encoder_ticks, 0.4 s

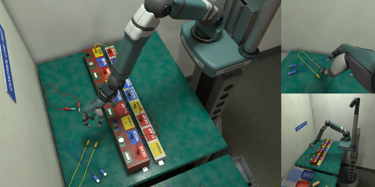R joints -11 51 102 -18 41, 677 158 172, 16 44 -88, 94 -35 0, 16, tips 15 25 124, 16 69 125, 6 43 74. Torso joints 783. Base. Camera 689 729 1226, -21 -51 -83, -92 38 0
1919,2633,3205,1844,2518,16,15,25,124,16,69,125,6,43,74,783,0,0,2048

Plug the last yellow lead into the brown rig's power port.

1920,2768,3137,1776,2517,16,16,25,124,15,69,125,6,43,74,783,0,0,2048
